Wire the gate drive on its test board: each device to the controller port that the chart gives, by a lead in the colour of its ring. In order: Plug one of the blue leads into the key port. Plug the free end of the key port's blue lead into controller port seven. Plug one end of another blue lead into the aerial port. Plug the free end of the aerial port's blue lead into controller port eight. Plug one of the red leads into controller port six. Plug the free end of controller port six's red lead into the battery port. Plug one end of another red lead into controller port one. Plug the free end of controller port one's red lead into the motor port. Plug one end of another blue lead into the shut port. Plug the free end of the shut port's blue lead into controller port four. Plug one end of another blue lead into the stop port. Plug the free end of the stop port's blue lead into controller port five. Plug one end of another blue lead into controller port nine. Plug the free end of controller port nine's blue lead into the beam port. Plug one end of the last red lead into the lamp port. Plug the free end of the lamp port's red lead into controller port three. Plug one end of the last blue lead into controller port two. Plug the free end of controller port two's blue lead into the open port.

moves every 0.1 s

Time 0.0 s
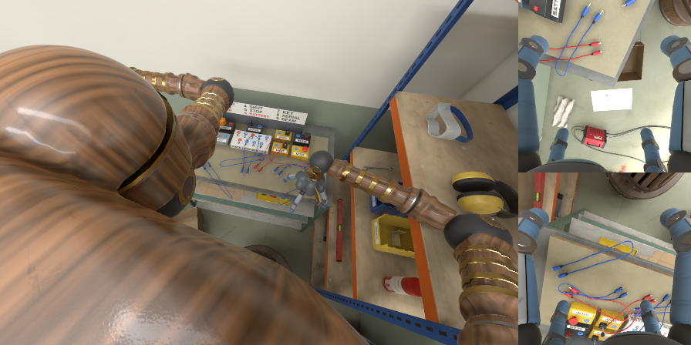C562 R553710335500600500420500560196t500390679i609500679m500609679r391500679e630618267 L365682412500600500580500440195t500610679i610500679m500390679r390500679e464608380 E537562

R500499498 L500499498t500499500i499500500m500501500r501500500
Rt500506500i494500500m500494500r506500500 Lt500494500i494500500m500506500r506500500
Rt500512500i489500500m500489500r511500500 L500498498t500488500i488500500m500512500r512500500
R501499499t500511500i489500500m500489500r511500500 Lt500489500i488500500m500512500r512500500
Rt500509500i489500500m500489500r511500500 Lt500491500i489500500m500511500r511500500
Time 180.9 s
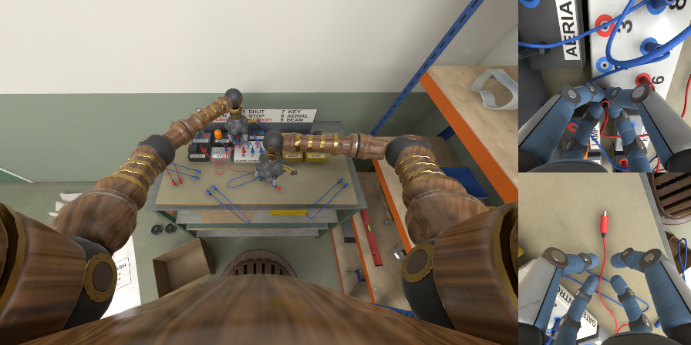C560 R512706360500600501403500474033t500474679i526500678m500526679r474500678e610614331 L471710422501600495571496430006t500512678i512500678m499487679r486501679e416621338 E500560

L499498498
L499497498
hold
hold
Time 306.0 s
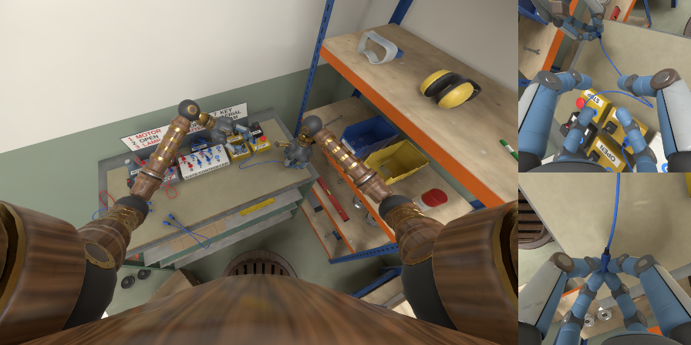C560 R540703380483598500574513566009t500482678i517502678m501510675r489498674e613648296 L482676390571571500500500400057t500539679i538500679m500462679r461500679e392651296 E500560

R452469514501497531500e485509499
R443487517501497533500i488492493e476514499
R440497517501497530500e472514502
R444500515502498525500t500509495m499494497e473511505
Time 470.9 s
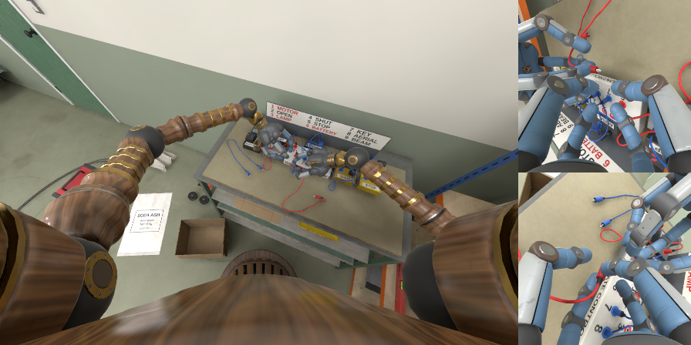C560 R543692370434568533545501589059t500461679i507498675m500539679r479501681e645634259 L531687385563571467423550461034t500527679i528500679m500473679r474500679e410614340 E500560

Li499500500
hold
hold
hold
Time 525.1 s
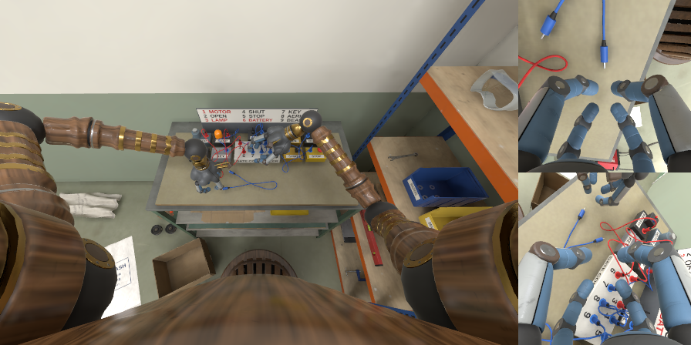C560 R497677376429570500499500600058t500461679i539500679m500539679r461500679e604655293 L442706350500600500583500444034t500527678i526500678m500473679r473500678e360578321 E500560

hold
hold
R494489498 L503502499
R484475498 L506506500
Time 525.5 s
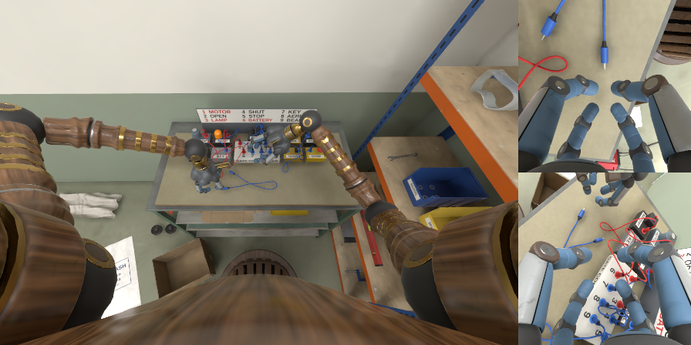C560 R496675376429570500500500600058t500461679i539500679m500539679r461500679e603654294 L442706350500600500583500444034t500527678i526500678m500473679r473500678e359579321 E500560

R485477499 L512513501500499500500
R493490499 L517521502500498500500
R500498499 L516527502e517526509
L510528501e515522507
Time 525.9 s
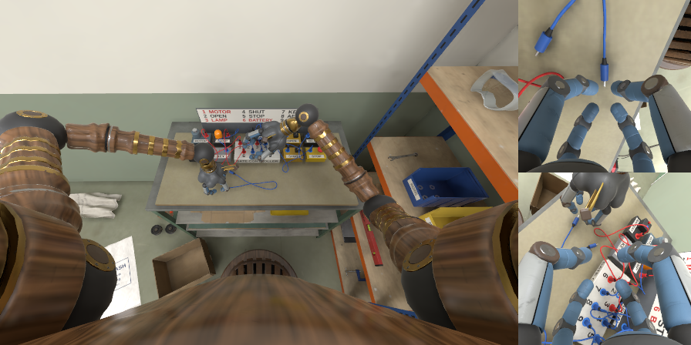C560 R492669376429571500500500600058t500461679i539500679m500539679r461500679e603652297 L448715351500600499584500446034t500527678i526500678m500473679r473500678e365587324 E500560

L505521499e509516503
L502511498e505510501
L501504498e502505500
L500501499e502502501
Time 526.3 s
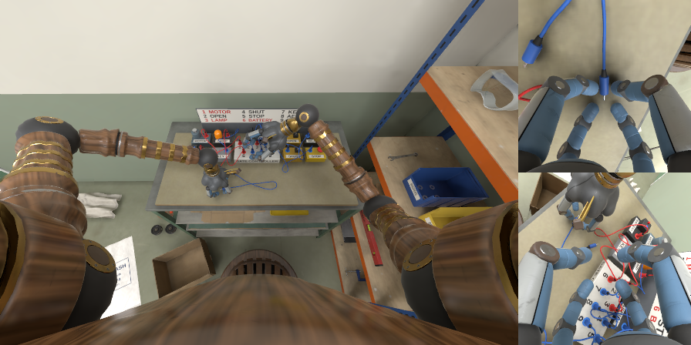C560 R492669376429570500500500600058t500461679i539500679m500539679r461500679e603652297 L449722351500600500584500446034t500527678i526500678m500473679r473500678e367592325 E500560

Le501500501
hold
Lt500500501
hold
Lt500497500i497500500m500503500r503500500
Lt500492500i492500500m500509500r509500500
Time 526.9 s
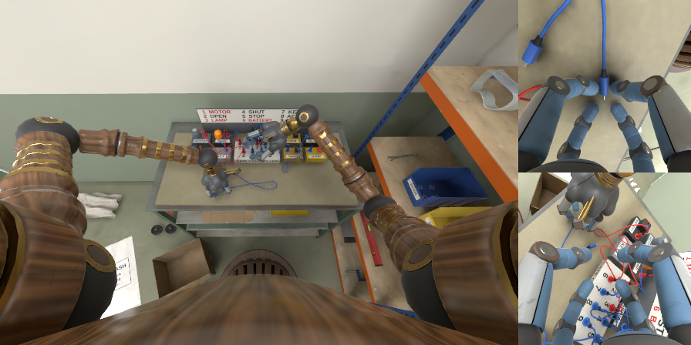C560 R492669376429570500500500600058t500461679i539500679m500539679r461500679e603652297 L449722351500600500584500446032t500526679i526500678m500474679r473500679e367592325 E500560

Lt500498499i499500499m500502499r502500499
Lt500495498i493500497m500507497r507500497
Lt500492496i488500494m500511494r511500494
Lt500490496i486500494m500513494r513500494
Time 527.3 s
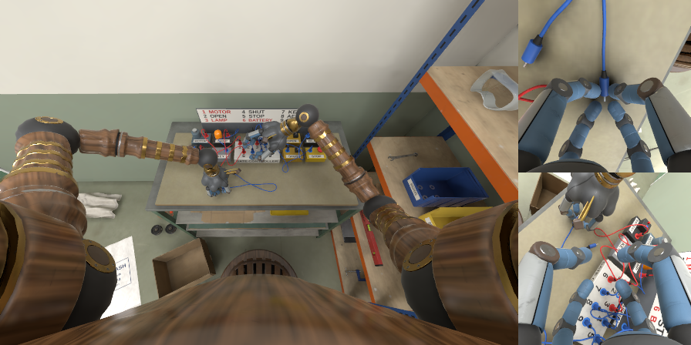C560 R492669376429570500500500600058t500461679i539500679m500539679r461500679e603652297 L449722351500600500584500446017t500519677i520499677m500482676r482500676e367592325 E500560

hold
Li490505496
Lt500494497i491506495
Li490507495m499503499
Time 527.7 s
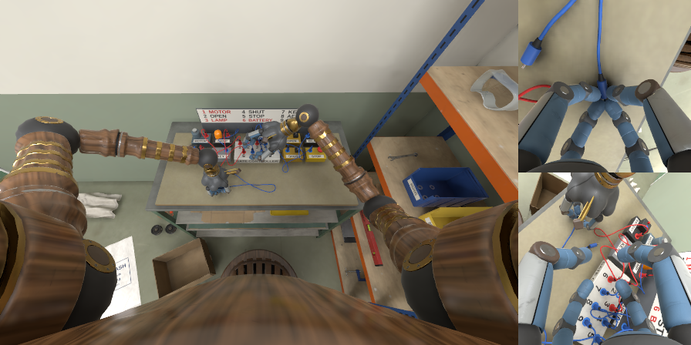C560 R492669376429570500500500600058t500461679i539500679m500539679r461500679e603652297 L449722351500600500584500446008t500517677i517496676m501489673r489501673e367592325 E500560

hold
hold
L500494499
L500487499500500499500
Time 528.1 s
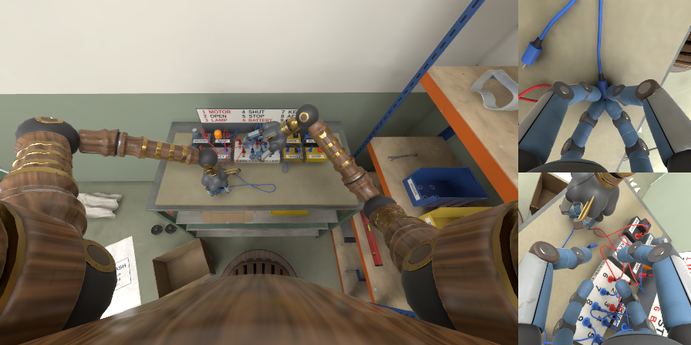C560 R492669376429570500500500600058t500461679i539500679m500539679r461500679e603652297 L449721351500600500584500446007t500517677i517496676m501490673r489502673e367591325 E500560

L500469500500502492500i490508495e480480488
L501453503501504484500e467470476
L502455510501505478500e465475469
L504466516501506476500
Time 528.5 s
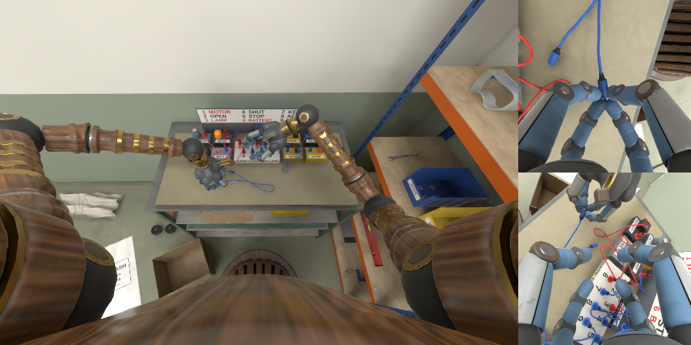C560 R492669376429570500500500600058t500461679i539500679m500539679r461500679e602652297 L449707352516599500581488442007t500517677i517497677m501490673r489502673e355581315 E500560

L505472520502507475500
R497502500 L506478525503506475500t500492496i490508495r503498499
R490507500 L509486532503505475500
R483510499 L512492537504505476500
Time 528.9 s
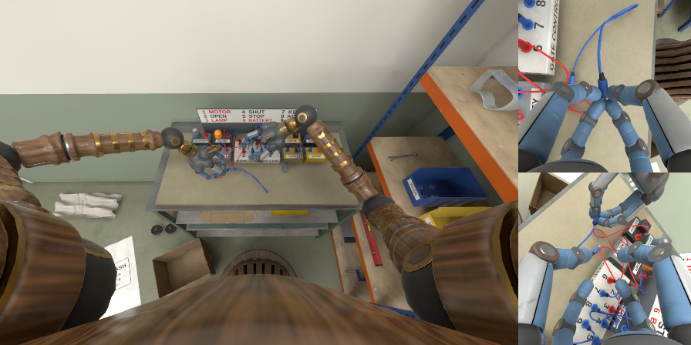C560 R490671376429570500499500600058t500461679i539500679m500539679r461500679e601653298 L454695364553585500563460434007t500517677i517497677m501490673r489502673e347589302 E500560

R479512499e490500507 L512496534504504479500
R476514499e489500508 L509499525503502486500
R481512498 L507500514502501493500i490509494
R491505497 L504499505
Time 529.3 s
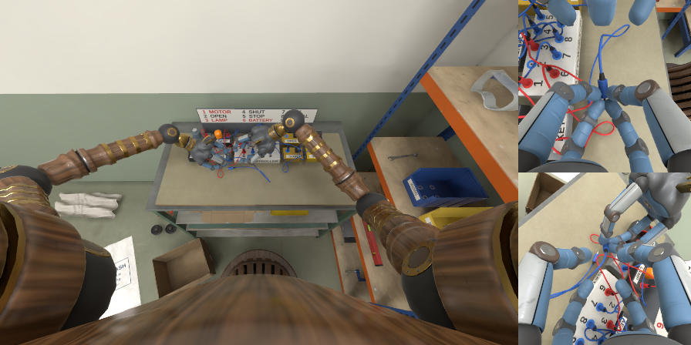C560 R480677376429571499499500600058t500461679i539500679m500539679r461500679e597653300 L458694376570571500550450429007t500517677i517497677m501490673r489502673e351606297 E500560

hold
hold
hold
hold
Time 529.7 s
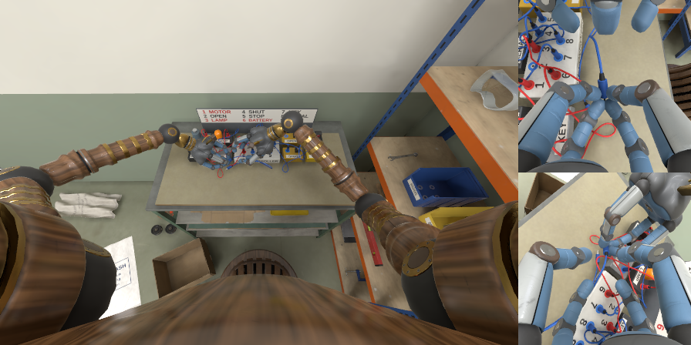C560 R480677376429570500500500600058t500461679i539500679m500539679r461500679e596654300 L458694376570571500550450429007t500517677i517497677m501490673r489502673e351606297 E500560

hold
hold
hold
hold
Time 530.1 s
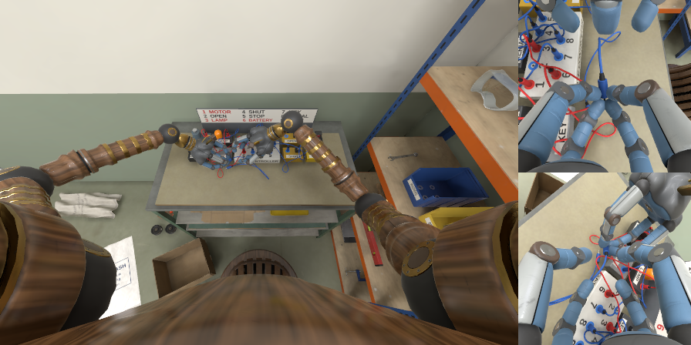C560 R480677376429570500500500600058t500461679i539500679m500539679r461500679e597654300 L458694376570571500550450429007t500517677i517497677m501490673r489502673e351606297 E500560

R497503500
R492509501499499501500
R484517502496497504500
R478523503495495505500
